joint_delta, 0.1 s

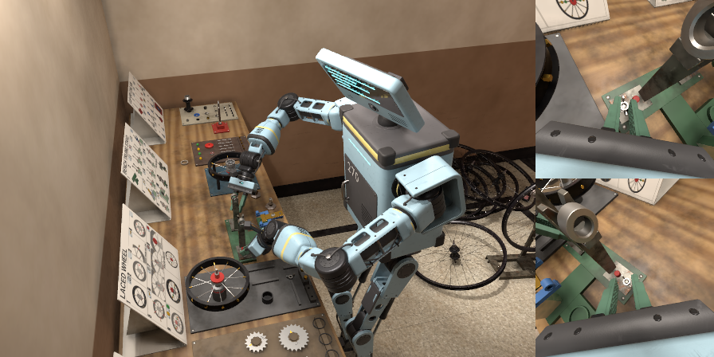R joints 82 64 -102 103 -93 25 -15, 483 -258 63, 43 52 -74, 77 -64 0, 24. L joints 76 20 -99 94 -147 45 56, 492 -42 35, 50 -45 -74, -66 -75 1, 15. Torso joints 516. Base. Camera 678 1087 1166, -19 -79 -58, -97 25 -1

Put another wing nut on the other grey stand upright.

L500500500500500500500511
